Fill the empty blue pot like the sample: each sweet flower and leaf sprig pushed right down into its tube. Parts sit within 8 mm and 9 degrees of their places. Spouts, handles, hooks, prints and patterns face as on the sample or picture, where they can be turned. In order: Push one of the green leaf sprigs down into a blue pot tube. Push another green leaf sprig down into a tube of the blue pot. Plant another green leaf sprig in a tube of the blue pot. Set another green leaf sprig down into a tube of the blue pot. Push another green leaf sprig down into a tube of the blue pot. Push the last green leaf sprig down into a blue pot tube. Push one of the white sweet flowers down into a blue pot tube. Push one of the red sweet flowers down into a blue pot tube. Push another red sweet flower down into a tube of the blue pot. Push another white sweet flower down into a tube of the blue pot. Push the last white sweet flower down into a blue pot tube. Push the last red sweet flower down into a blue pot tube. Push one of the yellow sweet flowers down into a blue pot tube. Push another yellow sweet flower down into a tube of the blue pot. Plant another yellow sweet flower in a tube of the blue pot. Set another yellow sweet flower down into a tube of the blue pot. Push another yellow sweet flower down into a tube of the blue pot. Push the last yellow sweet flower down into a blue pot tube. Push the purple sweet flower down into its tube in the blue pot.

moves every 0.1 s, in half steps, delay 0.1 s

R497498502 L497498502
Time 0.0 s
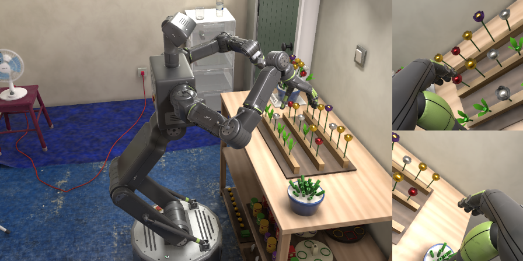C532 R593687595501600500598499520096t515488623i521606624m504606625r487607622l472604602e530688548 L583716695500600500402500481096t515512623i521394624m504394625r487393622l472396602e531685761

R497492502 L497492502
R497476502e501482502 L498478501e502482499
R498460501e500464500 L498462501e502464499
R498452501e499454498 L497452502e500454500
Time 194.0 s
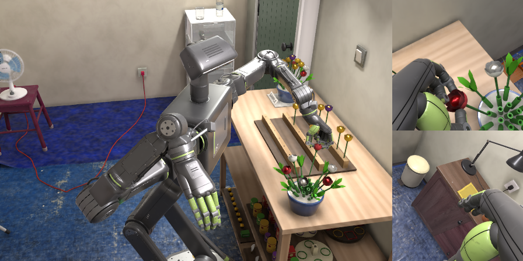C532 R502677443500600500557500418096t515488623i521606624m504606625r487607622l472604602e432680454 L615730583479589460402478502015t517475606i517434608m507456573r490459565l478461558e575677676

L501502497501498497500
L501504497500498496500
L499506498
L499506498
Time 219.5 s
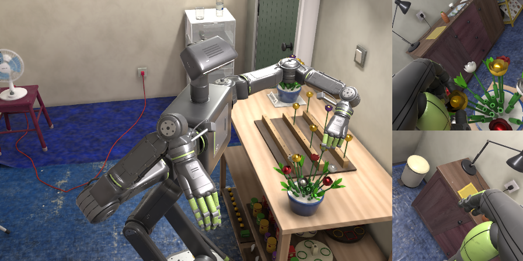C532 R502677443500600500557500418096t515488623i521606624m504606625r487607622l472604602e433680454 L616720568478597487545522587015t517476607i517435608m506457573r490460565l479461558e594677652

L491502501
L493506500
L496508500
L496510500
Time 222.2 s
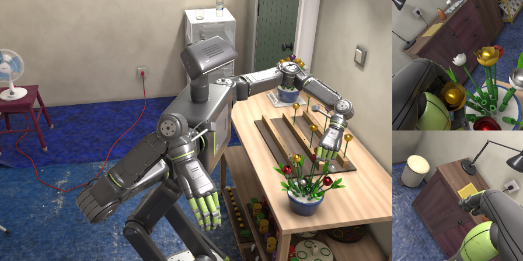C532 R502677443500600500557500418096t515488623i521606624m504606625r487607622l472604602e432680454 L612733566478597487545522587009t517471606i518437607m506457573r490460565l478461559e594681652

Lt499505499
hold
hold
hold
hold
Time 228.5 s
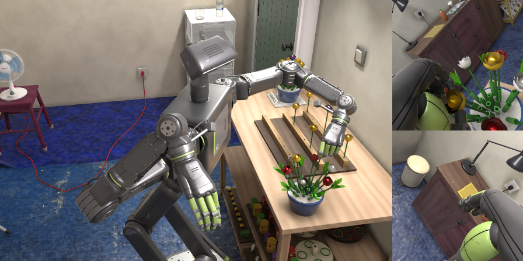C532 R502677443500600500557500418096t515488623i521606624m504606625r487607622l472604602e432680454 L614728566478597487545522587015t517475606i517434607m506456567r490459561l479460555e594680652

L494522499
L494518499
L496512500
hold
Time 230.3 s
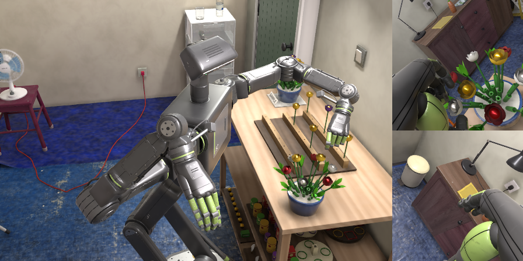C532 R502677442500600500557500418096t515488623i521606624m504606625r487607622l472604602e432680454 L622720575481597488534518592029t516483607i516423608m506456574r490460565l478461559e592676656

L561500575511464495500r500500501
L561504575511464495500
L559508576510464494500e481496526
L558512575510464494500e481496523
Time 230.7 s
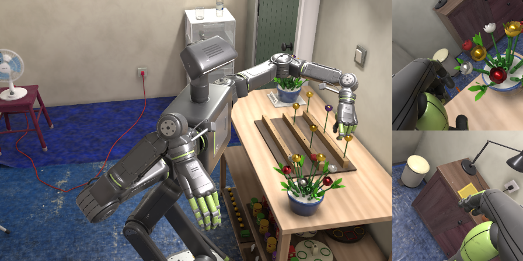C532 R502677443500600500557500418096t515488623i521606624m504606625r487607622l472604602e432680454 L636721592487599492508509599028t516483607i516423608m506457574r490460566l479461560e588676663

L558518575510464494500e484500519
L557522573509464492500
L556526571509464492500
L556532571507464493500
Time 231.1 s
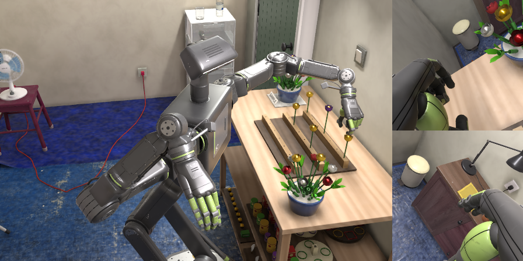C532 R502677443500600500557500418096t515488623i521606624m504606625r487607622l472604602e432680454 L649725608493600496480503598028t515483607i516423608m506457574r490460566l479461560e584676667

L553540566506464491500
L547546560506466491500
L532546544503478493500e499510503
L516542523502490496500
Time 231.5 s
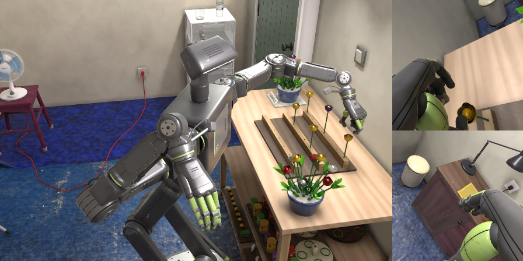C532 R502677443500600500557500418096t515488623i521606624m504606625r487607622l472604602e432680454 L661736623499600499455500589028t515483607i516423608m506457574r490460566l479461560e582679669

L505524509
L499508503502498499500
hold
hold
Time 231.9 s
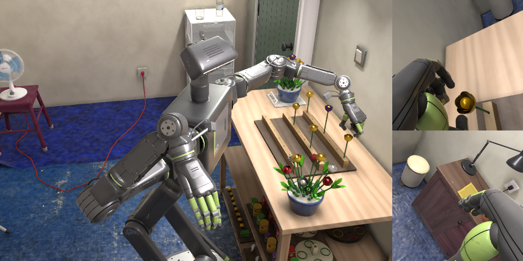C532 R502677443500600500557500418096t515488623i521606624m504606625r487607622l472604602e433680454 L662740624500600500453500588028t515483607i516423608m506457574r490460566l479461560e583680669

hold
hold
L499498498
L500498496
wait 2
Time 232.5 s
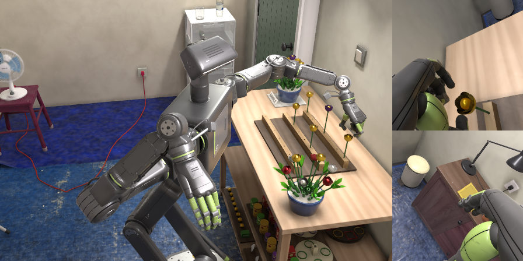C532 R502677443500600500557500418096t515488623i521606624m504606625r487607622l472604602e433680454 L662740624500600500453500588028t515483607i516423608m506457574r490460566l479461560e583680669

L498498501
hold
L498506501
L499520498
L499530498
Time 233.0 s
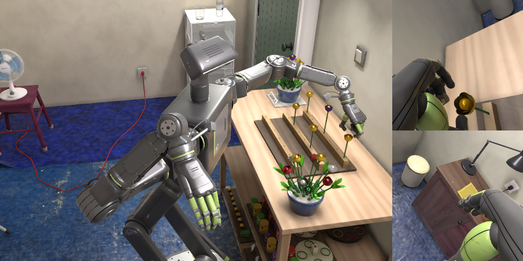C532 R502677443500600500557500418096t515488623i521606624m504606625r487607622l472604602e433680454 L662741624500600500453500588028t515483607i516423608m506457574r490460566l479461560e583680669

L499530498
L500522500
hold
hold
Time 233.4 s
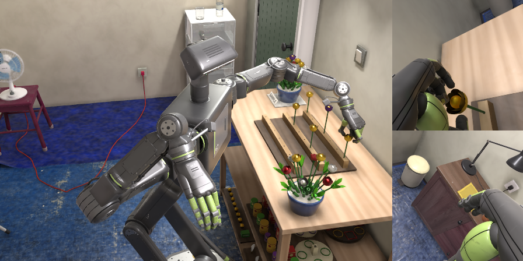C532 R502677443500600500557500418096t515488623i521606624m504606625r487607622l472604602e433680454 L662747623500600500453500588028t515483607i516423608m506457574r490460566l479461560e583683668

hold
Lt501495500i501505500
hold
Li501505500
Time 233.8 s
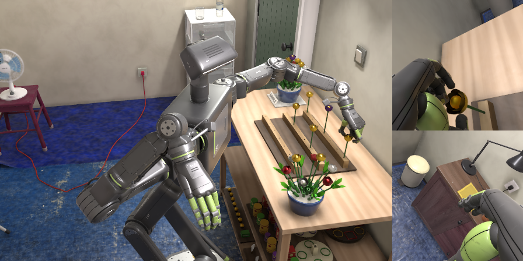C532 R502677443500600500557500418096t515488623i521606624m504606625r487607622l472604602e433680454 L662747623500600500453500588023t516480607i517426608m506457574r490460566l479461560e583683668

Lt501498500i501505500
Li500505500
Lt500499500
Lt500497500
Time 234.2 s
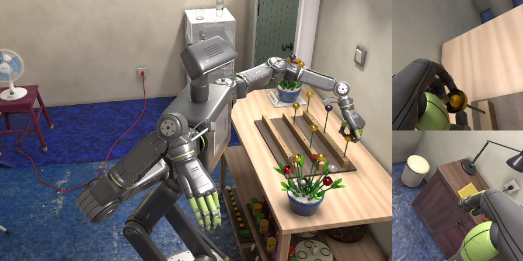C532 R502677443500600500557500418096t515488623i521606624m504606625r487607622l472604602e433680454 L662747623500600500453500588018t517478607i517432608m506457574r490460566l479461560e583683668

Lt500500499
Lt500498499i501503499m500500498r500500498l500500498
Lm500500497r500500497
Lt500497500i500504499m500500497l500500497
Li500504499m500500497r500500497
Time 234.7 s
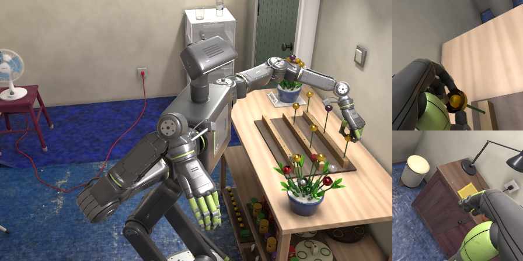C532 R502677443500600500557500418096t515488623i521606624m504606625r487607622l472604602e433680454 L662747624500600500453500588016t517476606i517433608m506457571r490460564l479461558e583683668

Lt500497499m500500497r500500497l500500498
Lm500500497l500500498
L497494499r500499498l500499498
L497488499t501500500
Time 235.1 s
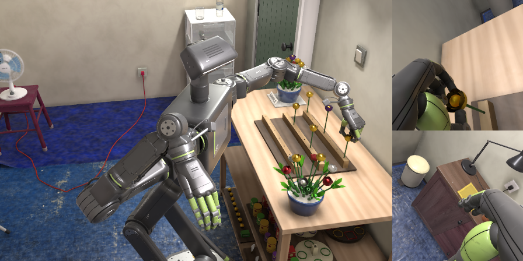C532 R502677443500600500557500418096t515488623i521606624m504606625r487607622l472604602e433680454 L662747623500600500453500588015t517475606i517433608m506456568r491460561l479460555e583683668

L500474500t500501500i500502499m500500501r499499500
L500456500r499500501l500500501
L497436495i500501500m500500502r500500502l500501502
L493416488m500500502r500500502e493466504
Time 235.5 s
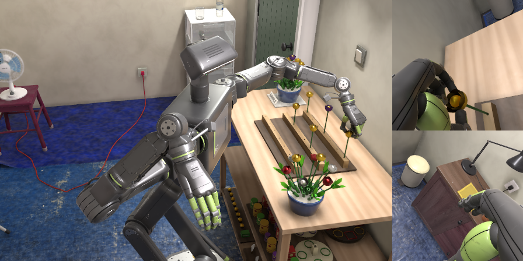C532 R502677443500600500557500418096t515488623i521606624m504606625r487607622l472604602e433680454 L662740623500600500453500588016t517476606i517434607m506457568r490459561l478460555e583681669

L485412472499498503500t500499500i500502500
L474418450500496504500
L467430431503494505500
L464436423504494507500l501500500
